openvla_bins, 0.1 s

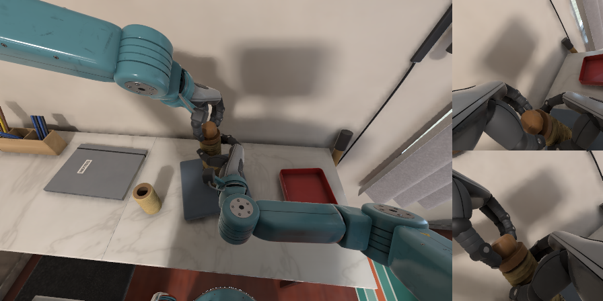R -41 -13 503, -68 -35 64, 70 -55 45, 47, tips 15 15 124, 20 76 125, 4 78 125. L -42 -52 452, -1 64 77, -51 66 -55, 46, tips 15 -16 124, 21 -77 125, 4 -77 126. Base. Head 5 50. Camera 581, 0 -64 -77

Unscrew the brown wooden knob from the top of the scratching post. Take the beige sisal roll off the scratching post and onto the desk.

128 128 128 128 128 128 87 128 128 128 128 128 128 128 128 128 128 128 128 128 147 148 122 128 128 128 128 128 128 128 128 128 128 128 128 128 128
